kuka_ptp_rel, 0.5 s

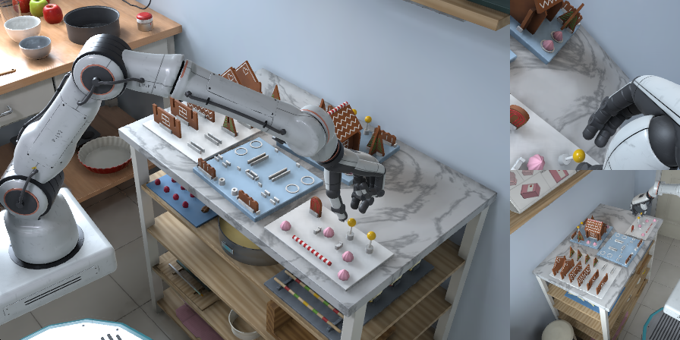R joints 39 28 85 19 42 -78, 656 -397 100, 1 -20 -98, 100 7 -1, 33, tips 22 39 176, 34 93 178, 9 94 178, -14 57 94, -30 55 85. Torso joints 466. Base. Camera -168 -1126 1031, 48 64 -61, 81 -59 1

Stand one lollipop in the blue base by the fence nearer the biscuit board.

PTP_REL {A1 0.09, A2 0.60, A3 -0.31, A4 0.28, A5 -0.93, A6 0.19}
